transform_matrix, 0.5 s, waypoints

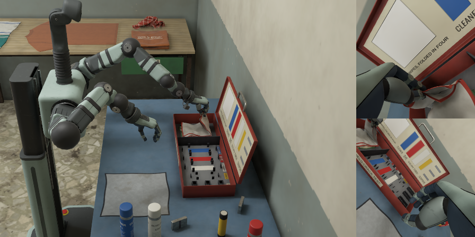R 404 -267 231, 9 1 -100, 99 9 9, 23, tips 12 21 105, 17 57 105, 3 57 105, -11 57 102. L 674 110 107, 24 5 -97, -94 -24 -24, 0, tips 10 -31 105, 19 -37 104, 3 -41 107, -11 -38 102. Base. Camera 382 -1614 1132, 8 85 -52, 100 -8 3
right matrix: -0.089 0.992 0.088 0.404 0.996 0.088 0.013 -0.267 0.005 0.089 -0.996 0.231; gripper: 0.023; thumb: 0.012 0.021 0.105; index: 0.017 0.057 0.105; middle: 0.003 0.057 0.105; ring: -0.011 0.057 0.102
left matrix: 0.240 -0.941 0.237 0.674 -0.971 -0.235 0.047 0.110 0.011 -0.241 -0.970 0.107; gripper: 0.000; thumb: 0.010 -0.031 0.105; index: 0.019 -0.037 0.104; middle: 0.003 -0.041 0.107; ring: -0.011 -0.038 0.102
base: 0.000 0.000 0.000

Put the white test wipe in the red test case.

right matrix: -0.089 0.992 0.088 0.404 0.996 0.088 0.012 -0.267 0.005 0.089 -0.996 0.231; thumb: 0.012 0.022 0.105; index: 0.018 0.057 0.105
left matrix: 0.194 -0.931 0.309 0.634 -0.981 -0.187 0.052 0.107 0.009 -0.313 -0.950 0.087; thumb: 0.014 -0.047 0.100; index: 0.017 -0.032 0.102; middle: 0.004 -0.034 0.104
